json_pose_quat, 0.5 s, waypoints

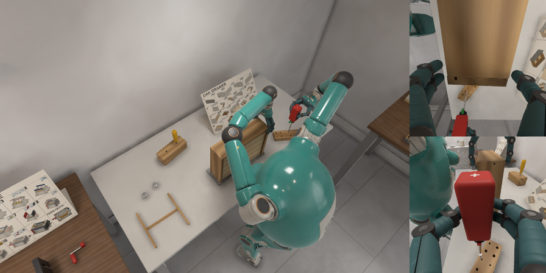R 183 -468 251, 25 94 -24, 97 -26 -1, 35, tips 0 -27 145, 12 25 146, -12 25 146. L 290 -256 280, 0 0 -100, 96 -28 0, 108, tips 0 63 145, 12 -62 147, -12 -62 147. Base. Camera -38 657 1403, 38 -47 -80, -79 -61 -2
{"right": {"position": [0.183, -0.468, 0.251], "rotation": [0.378, -0.625, -0.479, -0.487], "gripper": 0.035, "thumb": [0.000, -0.027, 0.145], "index": [0.012, 0.025, 0.146], "middle": [-0.012, 0.025, 0.146]}, "left": {"position": [0.290, -0.256, 0.280], "rotation": [0.002, 0.800, 0.599, 0.000], "gripper": 0.108, "thumb": [0.000, 0.063, 0.145], "index": [0.012, -0.062, 0.147], "middle": [-0.012, -0.062, 0.147]}, "base": [0.000, 0.000, 0.000]}

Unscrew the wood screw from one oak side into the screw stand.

{"right": {"position": [0.186, -0.466, 0.239], "rotation": [0.378, -0.623, -0.481, -0.487], "gripper": 0.020, "thumb": [0.000, 0.015, 0.122], "index": [0.012, -0.010, 0.130], "middle": [-0.012, -0.012, 0.127]}, "left": {"position": [0.290, -0.255, 0.280], "thumb": [0.000, 0.064, 0.145], "middle": [-0.012, -0.063, 0.147]}}
